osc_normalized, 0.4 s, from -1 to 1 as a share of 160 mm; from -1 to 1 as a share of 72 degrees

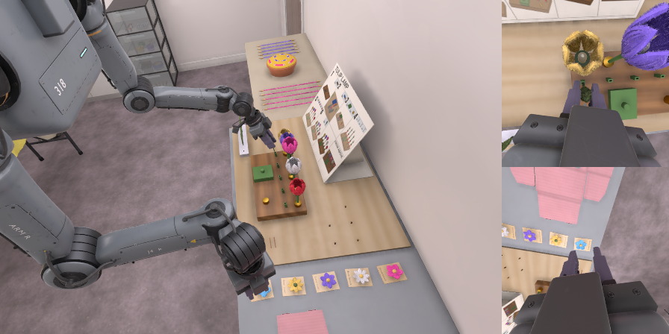R 360 -280 211, 0 -1 -100, -93 -37 0, 29. L 471 328 117, 41 -11 -91, -25 -97 0, 20. Base. Camera 419 -565 928, -4 69 -72, 99 -9 -13

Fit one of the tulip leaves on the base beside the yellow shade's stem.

[0.000, 0.000, 0.000, 0.000, 0.000, 0.000, 0.37, 0.013, 0.001, -0.055, 0.015, 0.001, -0.066, 0.61, 0.000, 0.000, 0.000]
